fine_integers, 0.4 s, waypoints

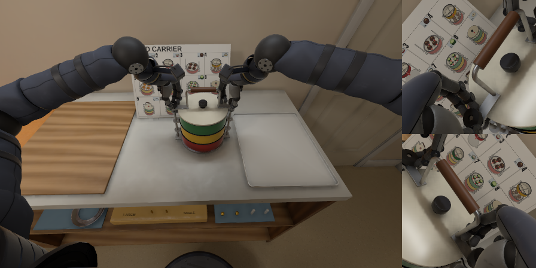R 581 24 1040, 0 0 -100, 77 64 0, 33, tips 15 23 124, 24 71 125, 6 71 125, -10 40 65, -21 39 59. L 550 204 1036, 0 -1 -100, -98 19 0, 17, tips 15 -31 124, 25 -63 125, 6 -64 125, -10 -40 60, -21 -39 54. Base. Head 12 48. Camera 127 18 1383, 66 14 -74, 21 -98 0
58120,2355,104010,-13403,-28377,45,3278,1480,2299,12429,2373,7076,12532,648,7079,12549,-1007,4044,6523,-2130,3890,5922,55029,20450,103593,20017,-24178,67,1735,1535,-3107,12387,2473,-6299,12492,569,-6383,12481,-978,-3951,5953,-2117,-3926,5386,0,0,0,2099,8364

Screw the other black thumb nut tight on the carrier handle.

60292,-1073,103926,-13398,-28349,39,3299,1495,2287,12431,2379,7119,12528,646,7086,12546,-1014,4050,6483,-2107,3956,5864,55119,20373,103626,20026,-24185,49,330,1682,-5474,11502,2174,-5099,12092,568,-5250,12001,-978,-4090,5678,-2141,-4082,5165,12,0,-2,2096,8364
